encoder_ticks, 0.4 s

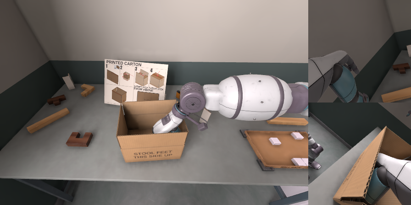R joints 106 56 -96 128 86 -58 -20, 501 -106 898, 1 -19 -98, -1 98 -19, 27, tips 22 14 155, 28 59 147, 6 65 148. L joints 97 85 -66 116 42 -86 83, 662 604 1099, 17 15 -97, -59 -78 -22, 46, tips 21 -13 153, 21 -103 155, 8 -54 92. Torso joints 453. Base. Head -7 43. Camera 212 -10 1415, 73 -9 -68, -12 -99 0
3259,2682,959,3504,3026,1390,1816,27,22,14,155,28,59,147,6,65,148,3157,3018,1295,3367,2525,1065,2994,46,21,-13,153,21,-103,155,8,-54,92,453,0,0,2048,1970,2534

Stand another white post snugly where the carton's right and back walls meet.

3260,2682,960,3505,3028,1388,1817,19,22,26,153,30,63,150,6,67,150,3156,3018,1295,3367,2525,1065,2994,46,21,-13,153,21,-103,155,8,-54,93,453,0,0,2048,1970,2534
